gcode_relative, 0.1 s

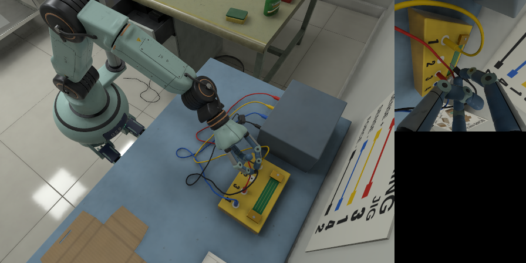R 675 52 102, 83 -19 -53, 50 -16 85, 16, tips 0 28 101, 9 2 146, -10 1 146. Base. Camera 723 -209 744, -33 37 -87, 81 58 -6

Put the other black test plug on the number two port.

G91 G1 X-0.1 Y0.4 Z-3.2 A0.0 B0.0 C0.0 S0.7
